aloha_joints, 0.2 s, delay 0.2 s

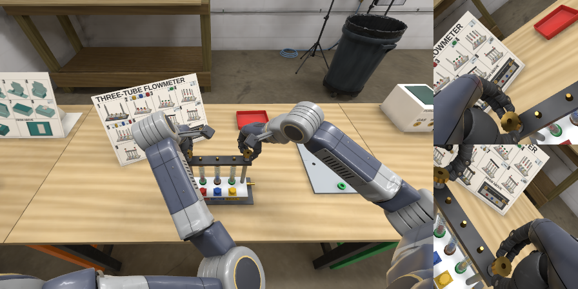R joints 45 62 -75 105 53 -75 25, 501 -100 218, -3 6 -100, 88 47 0, 22, tips 15 25 124, 24 62 125, 7 63 125, -9 40 61, -21 39 55. L joints -67 56 72 108 -41 -83 -24, 500 91 218, 0 -8 -100, -100 -1 0, 23, tips 15 -24 124, 24 -63 125, 6 -61 125, -10 -40 61, -21 -39 55. Torso joints 640. Base. Head 0 49. Camera 112 -2 699, 66 0 -75, 0 -100 0
[-1.170, 0.985, 1.253, 1.893, -0.708, -1.456, -0.416, 0.23, 0.015, -0.024, 0.124, 0.024, -0.063, 0.125, 0.006, -0.061, 0.125, -0.010, -0.040, 0.061, -0.021, -0.039, 0.055, 0.780, 1.076, -1.306, 1.829, 0.927, -1.302, 0.432, 0.23, 0.015, 0.025, 0.124, 0.024, 0.062, 0.125, 0.007, 0.063, 0.125, -0.009, 0.040, 0.061, -0.021, 0.039, 0.055, 0.640, 0.000, 0.000, 0.000, -0.002, 0.849]

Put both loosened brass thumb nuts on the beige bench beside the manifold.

[-1.178, 0.932, 1.330, 2.093, -0.611, -1.581, -0.591, 0.08, 0.016, -0.036, 0.121, 0.023, -0.058, 0.124, 0.006, -0.056, 0.123, -0.010, -0.041, 0.057, -0.021, -0.040, 0.052, 1.012, 1.025, -1.349, 2.001, 0.973, -1.335, 0.354, 0.08, 0.016, 0.038, 0.121, 0.022, 0.056, 0.124, 0.006, 0.057, 0.123, -0.010, 0.041, 0.057, -0.021, 0.040, 0.052, 0.640, 0.000, 0.000, 0.000, -0.003, 0.848]
